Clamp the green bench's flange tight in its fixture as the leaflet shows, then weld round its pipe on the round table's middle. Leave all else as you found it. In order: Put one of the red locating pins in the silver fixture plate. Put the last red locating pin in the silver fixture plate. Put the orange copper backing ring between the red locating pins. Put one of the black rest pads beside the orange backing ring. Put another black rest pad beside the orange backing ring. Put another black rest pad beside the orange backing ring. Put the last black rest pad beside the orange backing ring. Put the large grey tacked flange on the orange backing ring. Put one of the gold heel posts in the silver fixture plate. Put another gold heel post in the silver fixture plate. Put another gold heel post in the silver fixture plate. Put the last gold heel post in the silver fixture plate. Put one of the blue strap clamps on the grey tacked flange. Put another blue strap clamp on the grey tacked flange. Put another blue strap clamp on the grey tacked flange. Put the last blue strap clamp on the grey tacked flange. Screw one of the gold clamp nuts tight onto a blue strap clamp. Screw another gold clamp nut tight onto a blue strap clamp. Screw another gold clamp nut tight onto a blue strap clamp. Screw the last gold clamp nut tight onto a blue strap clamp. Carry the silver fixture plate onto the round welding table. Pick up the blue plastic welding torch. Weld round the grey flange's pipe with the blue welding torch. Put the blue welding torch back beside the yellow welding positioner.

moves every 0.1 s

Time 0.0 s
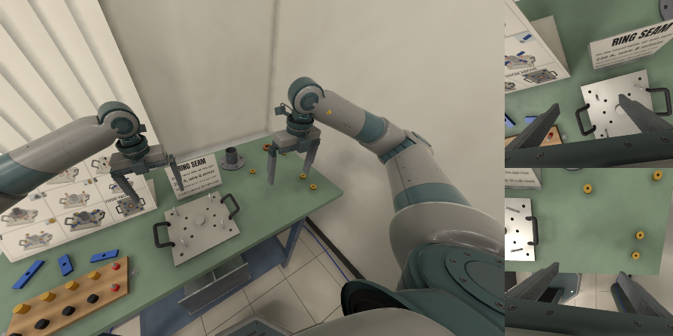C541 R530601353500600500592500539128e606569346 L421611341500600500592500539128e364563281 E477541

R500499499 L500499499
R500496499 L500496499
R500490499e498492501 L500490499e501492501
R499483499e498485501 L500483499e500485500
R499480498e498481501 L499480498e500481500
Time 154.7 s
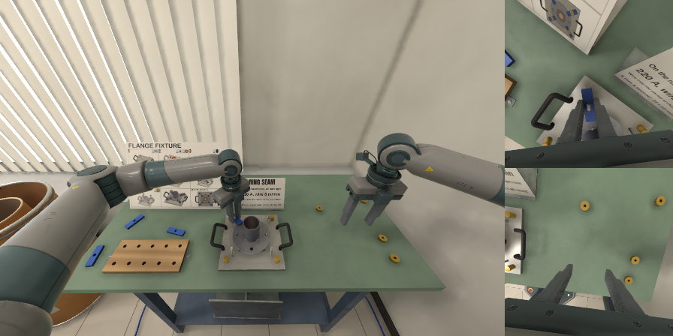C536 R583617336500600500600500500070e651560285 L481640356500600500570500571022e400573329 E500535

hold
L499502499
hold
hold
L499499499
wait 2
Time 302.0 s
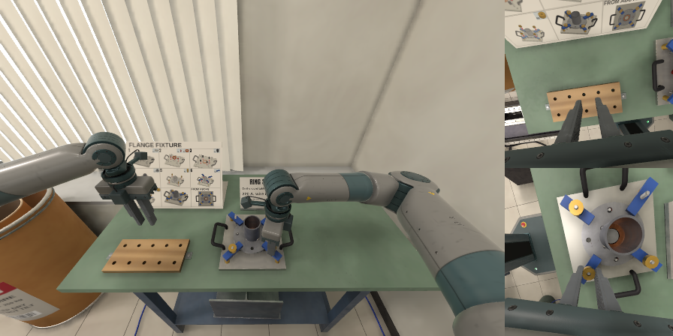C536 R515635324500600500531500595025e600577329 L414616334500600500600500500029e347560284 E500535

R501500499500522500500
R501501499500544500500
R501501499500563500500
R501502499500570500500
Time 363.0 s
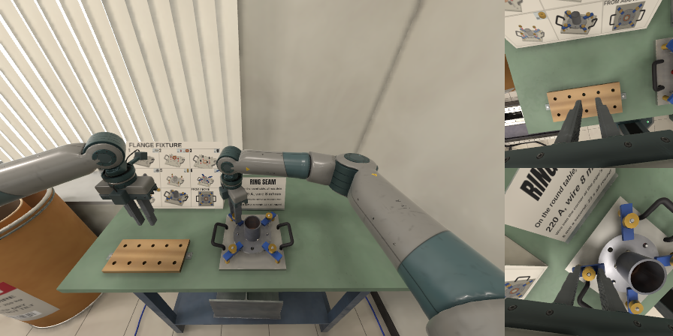C536 R483637356501600500558500418035e565568338 L414616334500600500600500500029e347560284 E500535

R501499499499425500500
R501499499500425500500
R501499499500425500500
R501499499500425500500
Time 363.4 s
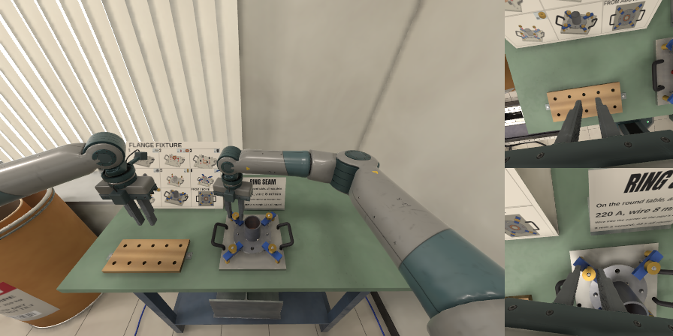C536 R483637356500600500599500487035e566566338 L414616334500600500600500500029e347560284 E500535

R501499499500426500500
R501499499500426500495
R501499499500425500500
R501499499500429500500
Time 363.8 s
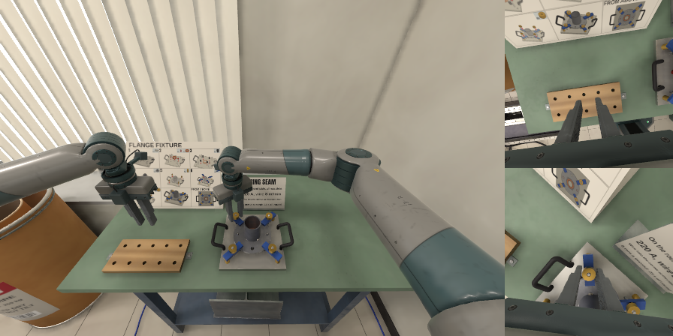C536 R482637356500600500577500564030e566564338 L414616334500600500600500500029e347560284 E500535

R501499499500448500500
R501499499500470500500
hold
hold
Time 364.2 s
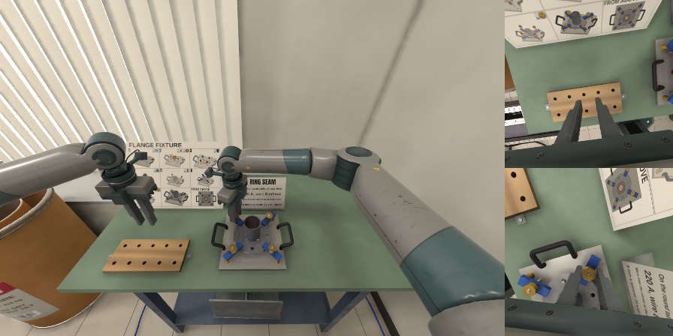C536 R483637356500600500541500591030e566564338 L414616334500600500600500500029e347560284 E500535

hold
hold
R500499499500523500485
R500499499500546500500
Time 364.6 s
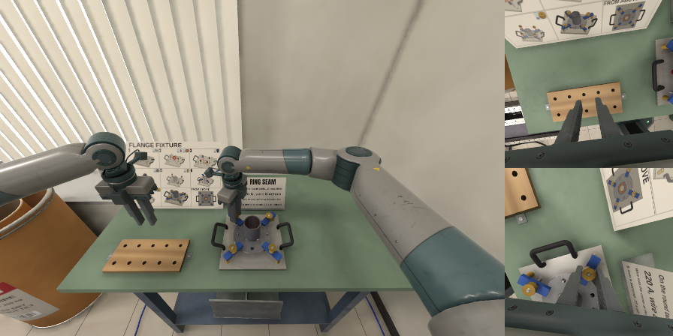C536 R483637356500600500544500590027e566564338 L414616334500600500600500500029e347560284 E500535

R501499499500565500500
R501499499500572500500
R501499499500574500500e499510499
R501499499500575500500
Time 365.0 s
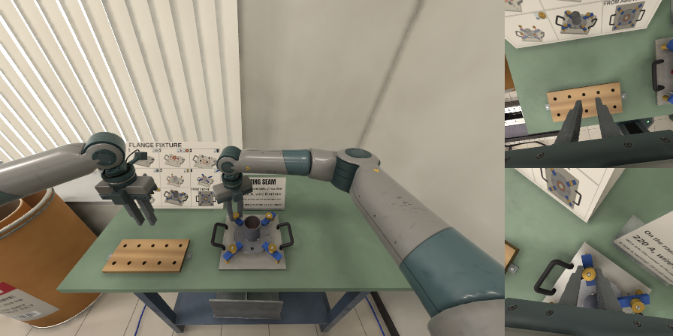C536 R482637356500600500593500537027e566565338 L414616334500600500600500500029e347560284 E500535

R501499499500575500500
R501499499500575500500
R501499499500575500500
R501499499500575500500
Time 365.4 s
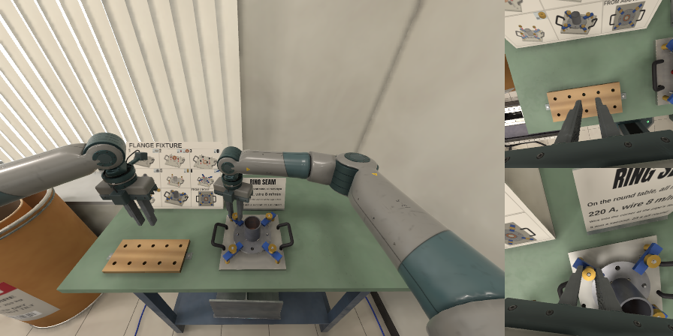C536 R482637356500600500590500457027e566568337 L414616334500600500600500500029e347560284 E500535

R501499499500575500500
R501499499500575500500
R501499499500575500500
R501499499500575500500
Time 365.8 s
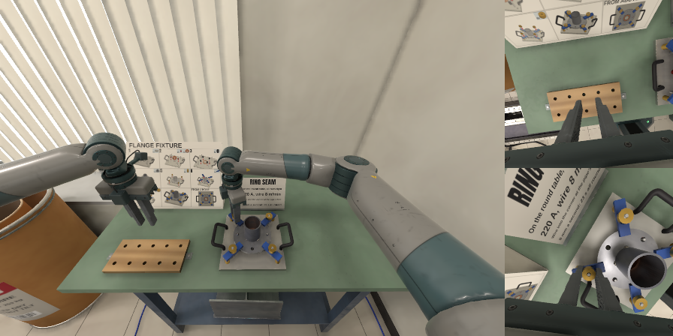C536 R482637356500600500530500405027e566570337 L414616334500600500600500500029e347560284 E500535

R501499499500575500500
R501499499500575500500
R501499499500575500500
R501499499500575500500
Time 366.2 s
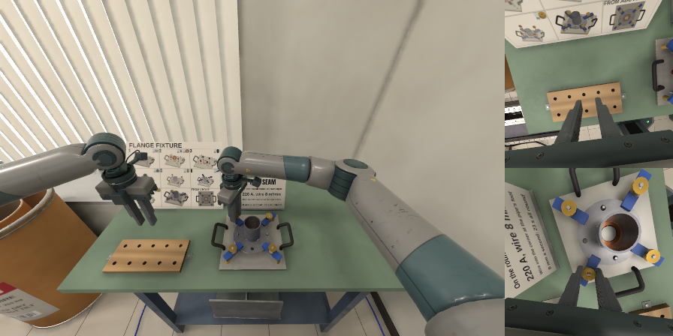C536 R483637356500600500450500413027e565573337 L414616334500600500600500500029e347560284 E500535

R501499499500574500500
R501499499500574500500
R501499499500575500500
R501499499500575500500
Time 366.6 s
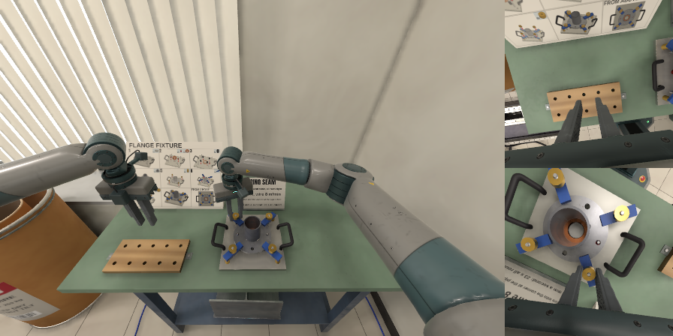C536 R483637356500600500403500477027e565576336 L414616334500600500600500500029e347560284 E500535

R501499499500575500500
R501499499500575500500
R501499499500575500500
R501499499500575500500
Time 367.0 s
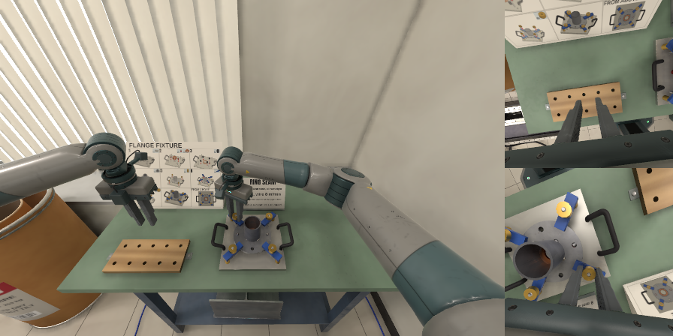C536 R483637356500600500417500556027e565580336 L414616334500600500600500500029e347560284 E500535

R500499499500575500500
R501499499500571500500
R500499499500552500500
hold
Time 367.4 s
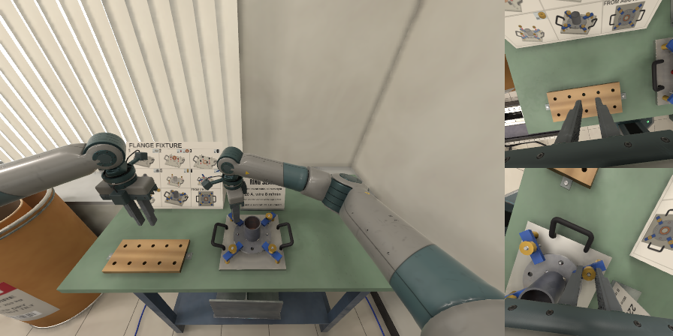C536 R482637356500600500479500598027e564584335 L414616334500600500600500500029e347560284 E500535

hold
hold
R501499499500501500500
hold
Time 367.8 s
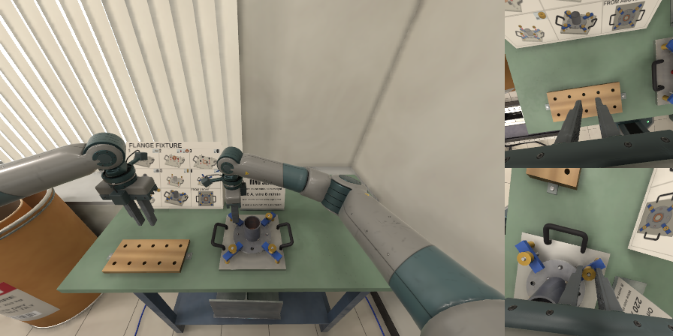C536 R482637356500600500490500599027e563584335 L414616334500600500600500500029e347560284 E500535

hold
hold
R501499499500477500514
R501499499500454500509
R501499499500435500500
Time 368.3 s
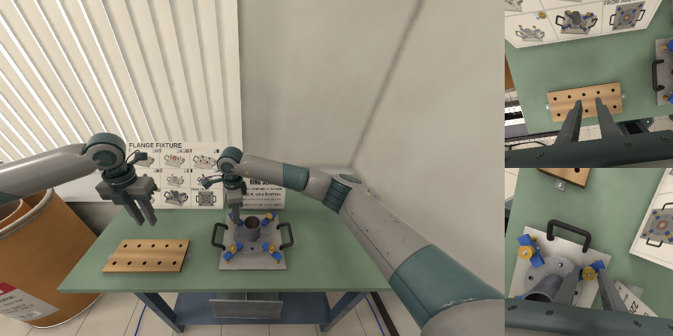C536 R482637356500600500472500596036e564583335 L414616334500600500600500500029e347560284 E500535

R501498499500428500500
R501498499500426500500
R500498499500425501500
R501499499500425501500
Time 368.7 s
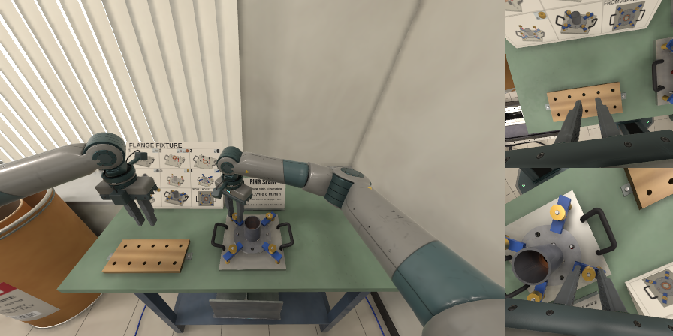C536 R482637356500600500412500547036e564579336 L414616334500600500600500500029e347560284 E500535

R501499499500425501500
R501499498500425500500
R501499499500425500500
R501499499500426500500
